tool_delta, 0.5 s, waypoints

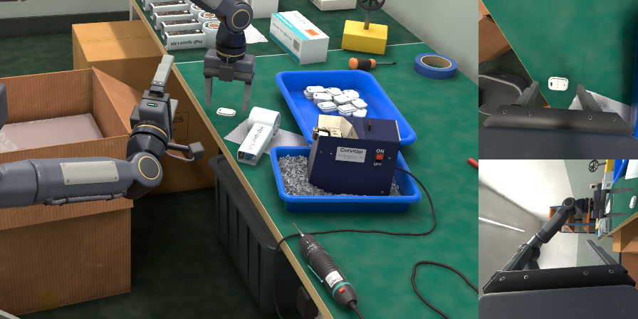R -82 692 1357, 17 -34 92, 6 94 34, 110. L 35 875 1637, 0 100 0, 98 0 -19, 76. Camera 903, 4 53 85, 100 -7 0

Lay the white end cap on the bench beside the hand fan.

R500500500500500500500 L501499416500500500534
